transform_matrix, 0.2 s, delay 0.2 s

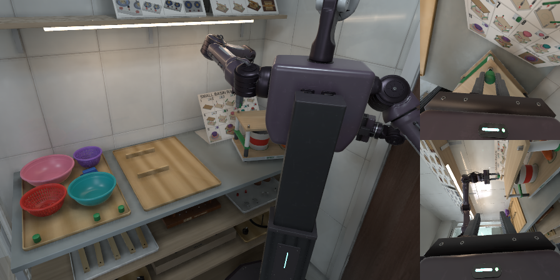R 331 -176 313, 26 97 2, 2 2 -100, 44. L 568 317 250, -1 0 -100, 93 -37 0, 23. Base. Camera -909 110 823, 85 21 -48, 26 -97 2
right matrix: 0.966 0.022 0.258 0.331 -0.258 0.018 0.966 -0.176 0.017 -1.000 0.024 0.313; gripper: 0.044
left matrix: 0.367 0.930 -0.005 0.568 0.930 -0.367 0.000 0.317 -0.002 -0.005 -1.000 0.250; gripper: 0.023
base: 0.000 0.000 0.000

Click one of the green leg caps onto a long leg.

right matrix: 0.966 0.023 0.257 0.331 -0.258 0.017 0.966 -0.174 0.018 -1.000 0.023 0.314
left matrix: 0.370 0.929 0.002 0.569 0.929 -0.370 -0.001 0.317 0.000 0.002 -1.000 0.242; gripper: 0.000
